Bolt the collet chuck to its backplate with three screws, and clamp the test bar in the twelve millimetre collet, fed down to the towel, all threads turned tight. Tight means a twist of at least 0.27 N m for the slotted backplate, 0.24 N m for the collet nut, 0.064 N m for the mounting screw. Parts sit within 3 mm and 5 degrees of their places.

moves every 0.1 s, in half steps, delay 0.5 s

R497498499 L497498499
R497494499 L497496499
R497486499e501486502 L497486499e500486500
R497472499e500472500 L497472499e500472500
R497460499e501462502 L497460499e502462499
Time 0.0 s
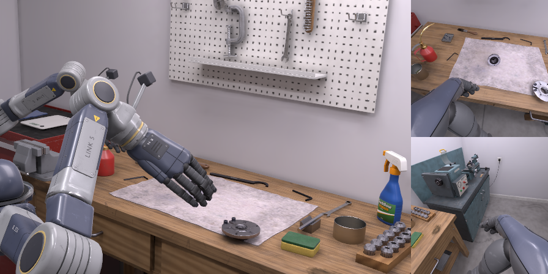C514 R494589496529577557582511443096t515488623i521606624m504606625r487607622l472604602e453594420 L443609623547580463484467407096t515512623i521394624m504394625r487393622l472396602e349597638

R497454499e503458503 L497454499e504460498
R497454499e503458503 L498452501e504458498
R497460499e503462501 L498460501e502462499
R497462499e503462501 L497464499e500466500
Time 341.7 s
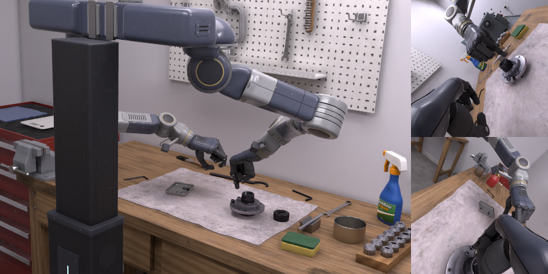C514 R533646650494600503415493552000t523545581i517549625m506543575r490540566l478539560e574569567 L517646688549586513419540543008t518470606i518436608m506456574r490460566l479461560e401606668

R497518497502406495500
R497522497503408497500
R497518499501430497500
R499508498501466497500
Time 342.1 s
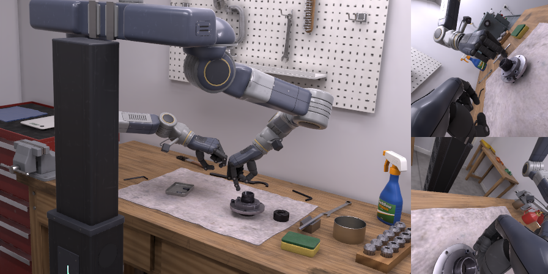C514 R533648650496600500402496483000t522544580i517548624m506543574r490540566l478539560e571569589 L518646688549586513419540543008t518470606i518436608m506456574r490460566l479461560e401606668

hold
hold
hold
hold
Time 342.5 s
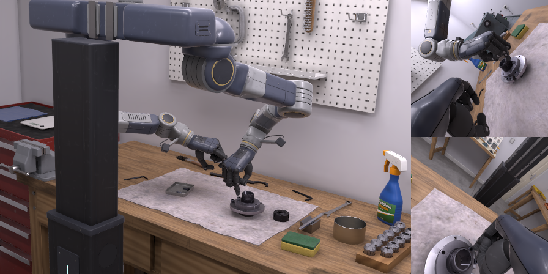C514 R532652650499600500437499422000t521544580i517548624m506543574r490540566l478539560e562567608 L517646688549586513419540543008t518470606i518436608m506456574r490460566l479461560e400606668

hold
Re497488510
Re496476517
Re495470519
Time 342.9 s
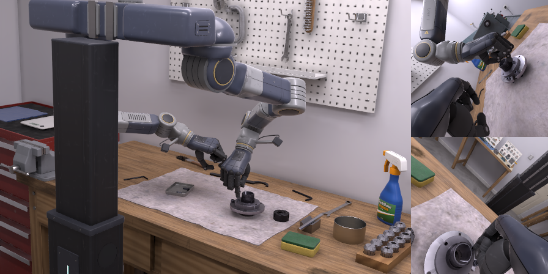C514 R532653650500600500449500414000t521544580i517548624m506543574r490540566l478539560e560566611 L517646688549586513419540543008t518470606i518436608m506456574r490460566l479461560e400606668

Re492468523
R498502496
R498506496e493496509
R500510496
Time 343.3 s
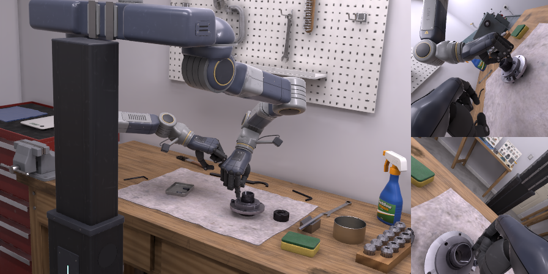C514 R533653650500600500449500414000t521544580i517548624m506543574r490540566l478539560e560565612 L517646688549586513419540543008t518470606i518436608m506456574r490460566l479461560e400606668

R501508497
R500510496i499503501
R497514493
R498516494500526500500
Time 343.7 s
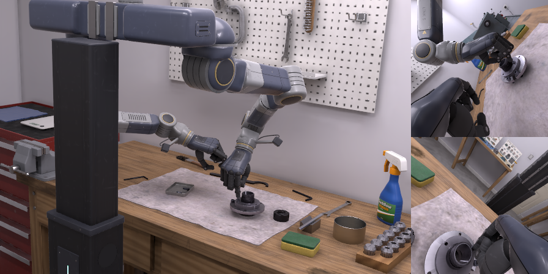C514 R532653650500600500449500414000t521544580i517548624m506543574r490540566l478539560e559559615 L517646688549586513419540543008t518470606i518436608m506456574r490460566l479461560e400606668

R501516497500574500500i499504502
R502516499500606500500i499505502
R503514501500616500500i499505502
R504514500502616499500i499508503
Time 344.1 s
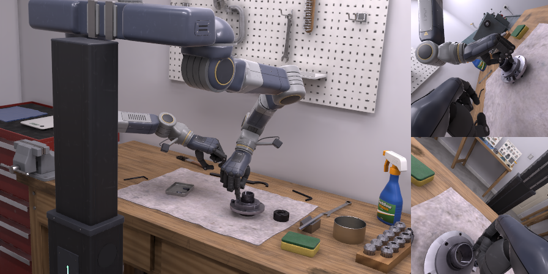C514 R532655650500600500449500414000t521544580i518546624m506543574r490540566l478539560e558560616 L517646688549586513419540543008t518470606i518436608m506456574r490460566l479461560e401606668

R504514500502616499500
R506512498501618502500i498511504
R505512496501618502500i498512504e526478425
R502512495501598502500i497513505
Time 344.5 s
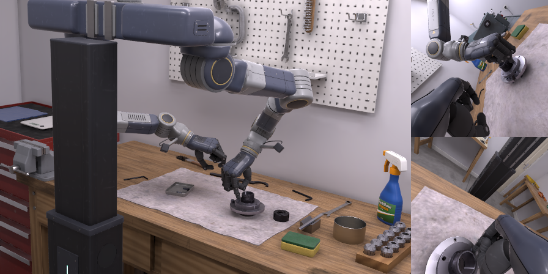C514 R532655650500600500415500447000t521544580i518542622m506543574r490540566l478539560e565561606 L517646688549586513419540543008t518470606i518436608m506456574r490460566l479461560e401606668

R500510494501566502500i497514505
R498510494500546500500
R497512497500540500500i498512504
R497512499502538499500i498509503
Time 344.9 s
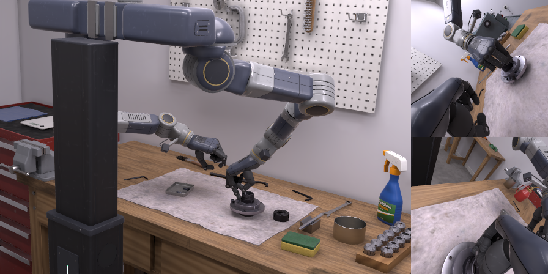C514 R532655651500600500405501532000t521544580i519540621m506543574r490540566l478539560e574560585 L517646688549586513419540543008t518470606i518436608m506456574r490460566l479461560e401606668

R496512500502536499500i498510503
R496512500501536502500i498511503e491488536
R497512499500538500500i498513504e496504517
R499512498499540498500e497514510
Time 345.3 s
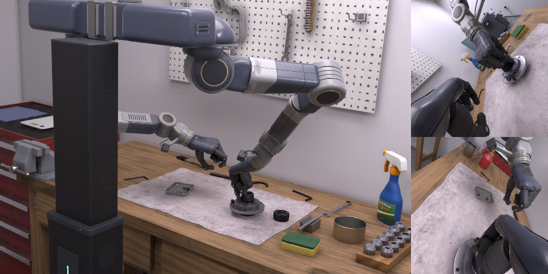C514 R533655650500600500440500580000t521543581i518542622m506543574r490540566l478539560e576548584 L517646688549586513419540543008t518470606i518436608m506456574r490460566l479461560e401606668

R500512496499540498500i498514504e501518502
R500512496500538500500i497514504e499530498
R499512498500538500500i497515504e503536490
R500512500500552500500i497515504e505562474
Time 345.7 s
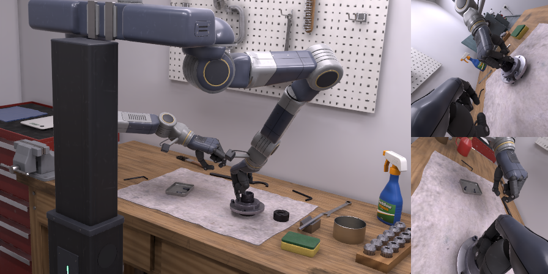C514 R533655651499600500461499592000t521543581i518541622m506543574r490540566l478539560e575543591 L517646688549586513419540543008t518470606i518436608m506456574r490460566l479461560e401606668

R502512499500582500500i497516504e500600463
R503512497500606500500i497517504e484618483
R502512495498616501500e464622508
R503512497497618499500i497518504e450618525
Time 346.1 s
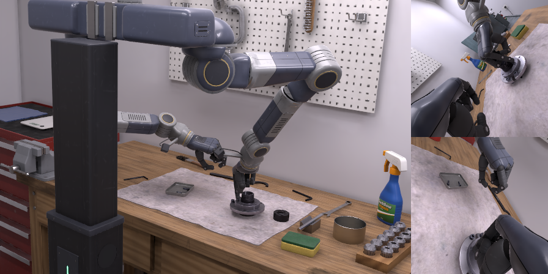C514 R533655650500600500493500600000t521543581i518542623m506543574r490540566l478539560e575546591 L517645688549586513419540543008t518470606i518436608m506456574r490460566l479461560e401606668

R503514497497618499500i497518504e436610535
R501514493499600498500i497519505e439586531
R501514493499554498500
R502514495497516499500i496521505
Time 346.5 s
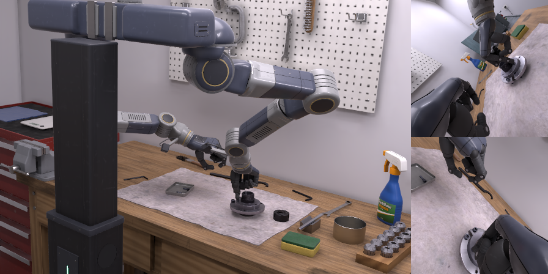C514 R533655650499600501546500589000t521543581i518543623m506543574r490540566l478539560e574561586 L517645688549586513419540543008t518470606i518436608m506456574r490460566l479461560e401606668

Ri496522505
Ri496522505
R502510495
R498496496
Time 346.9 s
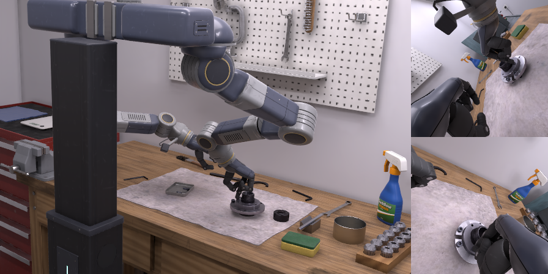C514 R533655650499600501596500527000t521543580i518544623m506543574r490540566l478539560e563582592 L517646688549586513419540543008t518470606i518436608m506456574r490460566l479461560e401606668

R499490498500482500500i496522504
R503492501502438499500i498511501e538450482
R504494500502400499500i499504500e558414468
R503496497500386500500i499503500e560394461
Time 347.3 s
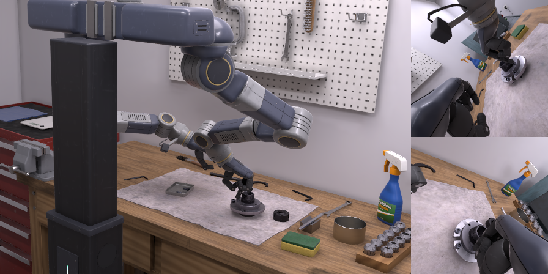C514 R533655650500600500598500520000t521544580i517547624m506543574r490540566l478539560e561584593 L517646688549586513419540543008t518470606i518436608m506456574r490460566l479461560e401606668

R500498496500384500500i499503500
R498498496500386500500i501495499e536412451
R499498498501388502500i501491498
R498498501501388502500i501491498
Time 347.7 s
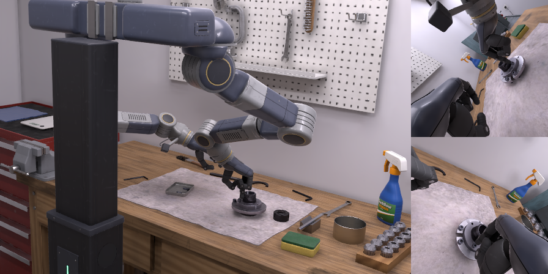C514 R532653650500600500592500540000t521544580i515562628m506543574r490540566l478539560e565579591 L517646689549586513419540543008t518470606i518436608m506456574r490460566l479461560e401606668

R498496501501388502500i501495499
R498496501501386502500
R498498501501384502500
R496496502501382502500e481502553
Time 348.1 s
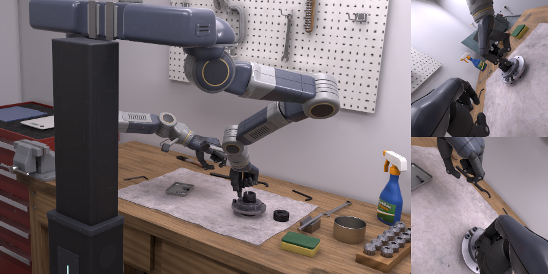C514 R533653650501600500529500596000t521544580i516558627m506543574r490540566l478539560e575558582 L518646688549586513419540543008t518470606i518436608m506456574r490460566l479461560e401606668

R496496500500382500500i500501500e488542533 Le500500500
R496500495497384499500e486572529
R500502496497384499500e476578538
R502500495497384499500i499502501
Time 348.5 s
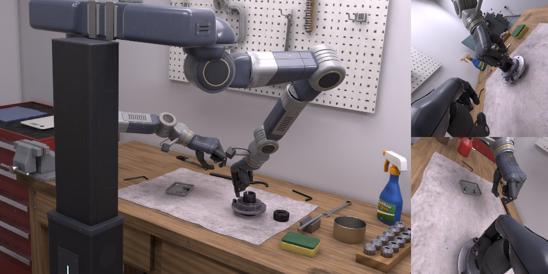C514 R533653650501600500447500585000t521544580i517548625m506543574r490540566l478539560e575541589 L517646688549586513419540543008t518470606i518436608m506456574r490460566l479461560e401606668

R498500496499384498500i499502501
R494498500500384500500e441526578
R494498500497394499500
R497498497497438499500
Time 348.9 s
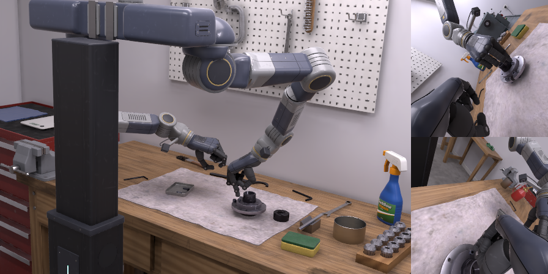C514 R532653651500600501401500513000t521544580i518546624m506543574r490540566l478539560e572548598 L517646688549586513419540543008t518470606i518436608m506456574r490460566l479461560e400606668

R498498496500480500500
R500500496500496500500
hold
hold
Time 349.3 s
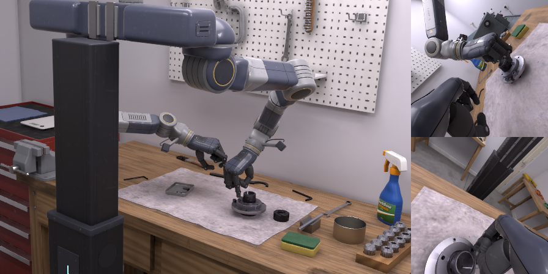C514 R533653651500600501427500432000t521544580i517547624m506543574r490540566l478539560e562556613 L517646688549586513419540543008t518470606i518436608m506456574r490460566l479461560e400606668

R505506496
R509512496
R507512495501500497500
R502508495
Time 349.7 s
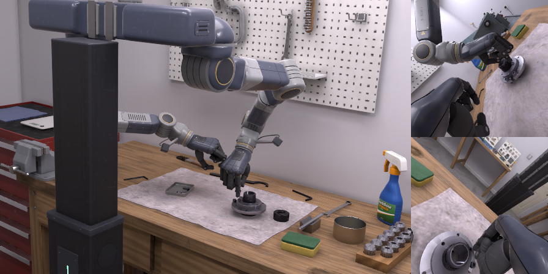C514 R532653651500600500449500414000t521544580i517547624m506543574r490540566l478539560e557556618 L517646688549586513419540543008t518470606i518436608m506456574r490460566l479461560e400606668

R500512496i500502501
R499516498500508500500
R500516500500550500500
R501516502502594499500i499505502
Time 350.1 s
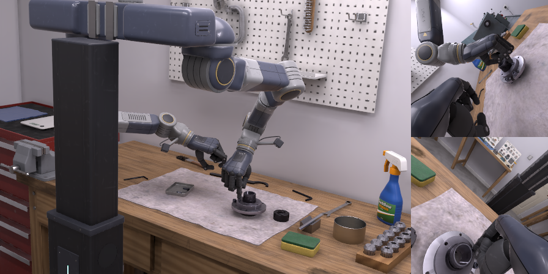C514 R534655650500600500449500414000t521544580i517547624m506543574r490540566l478539560e557557617 L517646688549586513419540543008t518470606i518436608m506456574r490460566l479461560e400606668

R503516503502612499500
R505514502503616501500i498507502
R505514502503618501500
R503516503500618500500i499506502
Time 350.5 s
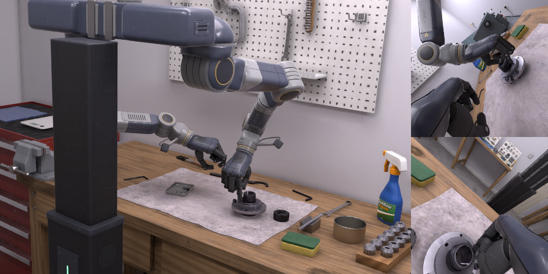C514 R533655650501600500447500415000t521544580i518544623m506543574r490540566l478539560e557557617 L517645688549586513419540543008t518470606i518436608m506456574r490460566l479461560e401606668

R504514505500618500500i499507502
R506514504502616499500i498508503
R505514502502610499500
R503514501502604499500i498511504
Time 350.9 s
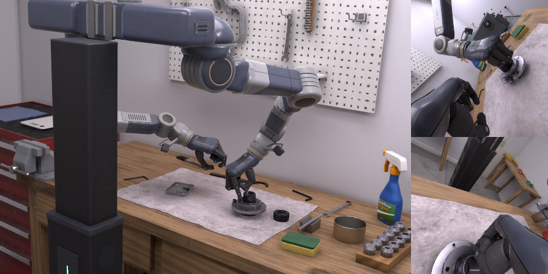C514 R533655650500600499401500487000t521543580i518544623m506543574r490540566l478539560e571558595 L517646688549586513419540543008t518470606i518436608m506456574r490460566l479461560e401606668

R503512501502586499500e488454555
R504510498502564499500i497514505e491488532
R505510496499552498500i497518506e496510512
R504510494500548500500i496519506e499522503
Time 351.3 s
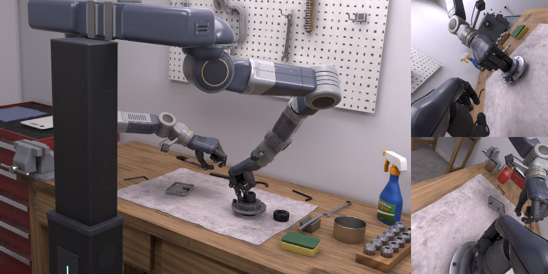C514 R534655651500600499420501560000t521543581i518541622m506543574r490540566l478539560e576553584 L517646688549586513419540543008t518470606i518436608m506456574r490460566l479461560e401606668

R503510497500548500500i496520506e501536493
R504512498502568499500i496521506e504578468
R506514500499596498500i496521505e499616460
R507514495497612499500i496519505e481626484
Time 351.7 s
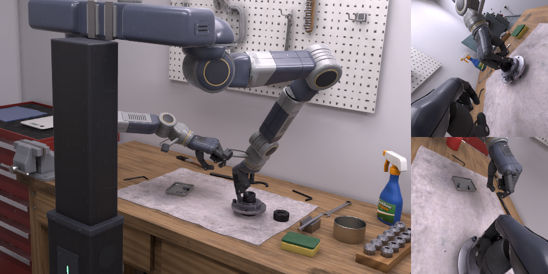C514 R534655652499600500472500596000t521543581i519539621m506543574r490540566l478539560e574543592 L517646688549586513419540543008t518470606i518436608m506456574r490460566l479461560e401606668

R506514493497618499500i496521505e462620513
R503516492497618499500e447614528
R503510490497616499500e438602534
R500496489499582498500i498507501e455562527
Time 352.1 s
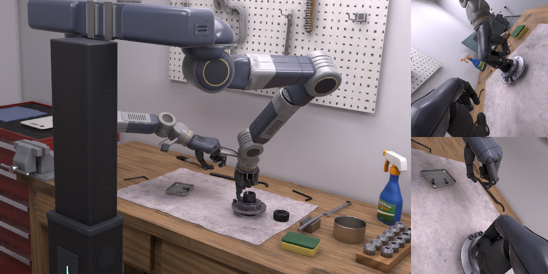C514 R534655651499600501514499599000t521543580i518543623m506543574r490540566l478539560e575550589 L517645688549586513419540543008t518470606i518436608m506456574r490460566l479461560e401606668

R495480487499534498500i499504501
R499478492499474498500i499500500
R500490496500420500500i500496499e547434472
R501498497500392500500i502489498e558404463
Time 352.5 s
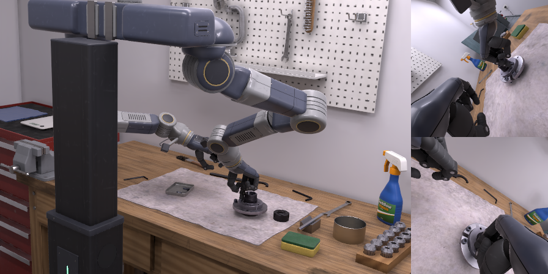C514 R535656651499600501584501554000t521544580i516557627m506543574r490540566l478539560e568575589 L517646688549586513419540543008t518470606i518436608m506456574r490460566l479461560e401606668

R499500498500384500500i502488497
R499498498500386500500i502489497e539384478
R499498498501388502500i501496499e523384497
R498498501499388503500i500499500
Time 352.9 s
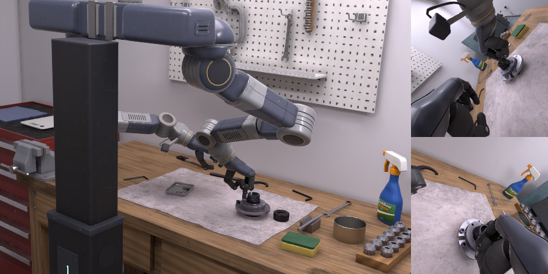C514 R534653650500600500595500531000t521544580i515562628m506543574r490540566l478539560e564580591 L517646689549586513419540543008t518470606i518436608m506456574r490460566l479461560e400606668

R498498501499386503500
R498498501501384502500
R499498498501384502500
R498498501500382500500e488506539
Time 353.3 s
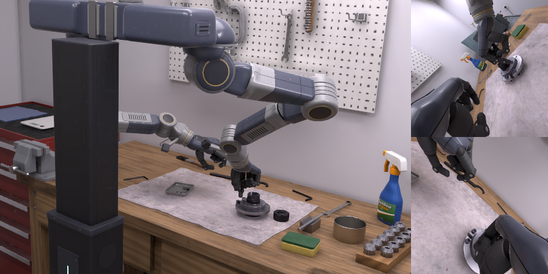C514 R535653650501600500541500591000t521544580i517549625m506543574r490540566l478539560e575558585 L518646688549586513419540543008t518470606i518436608m506456574r490460566l479461560e400606668

R497496503500382500500e489538532 Le504498498
R496498502500384500500e488570524
R499502498498386501500e476572547
R499502498497386499500
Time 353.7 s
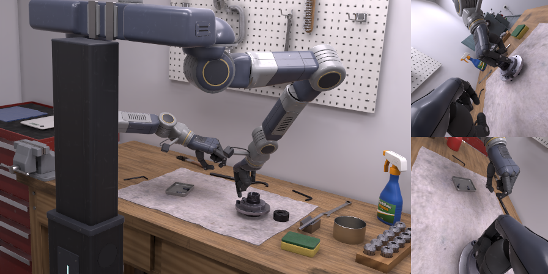C514 R535653650500600500457500590000t521544580i517548625m506543574r490540566l478539560e575542588 L517646688549586513419540543008t518470606i518436608m506456574r490460566l479461560e400606668

R496498500500384500500
R492498501500384500500e442528582
R492498501499384498500e439520574
R495498498497414499500
